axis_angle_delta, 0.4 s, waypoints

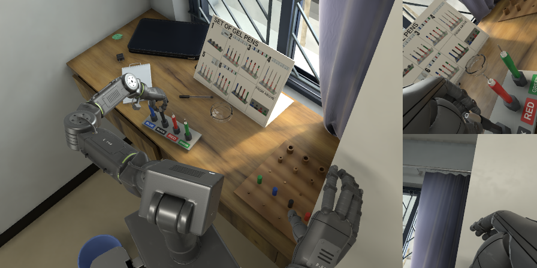R 234 -120 1640, 53 74 -42, 65 -3 76, 81, tips 13 -10 103, 18 89 104, 3 90 105, -11 90 102, -24 88 86. L 245 668 1006, -1 0 -100, -99 10 1, 6, tips 13 -29 104, 21 -48 106, 5 -47 104, -8 -35 52, -18 -34 47. Base. Camera 5 -276 2165, 22 53 -82, 87 -49 -8

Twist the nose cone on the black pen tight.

right position: 0.2 0.1 0.0; rotation: 0.65 0.70 -0.30 0.1; thumb: 0.0 0.0 0.0
left position: 0.2 0.1 0.1; rotation: 0.00 -0.02 -1.00 28.2; gripper: 0.7; thumb: 0.0 0.1 0.0; index: 0.0 -0.1 0.0; middle: 0.0 -0.1 0.0; ring: 0.0 0.0 0.0; little: 0.0 0.0 0.0
base: 0.0 0.0 0.0
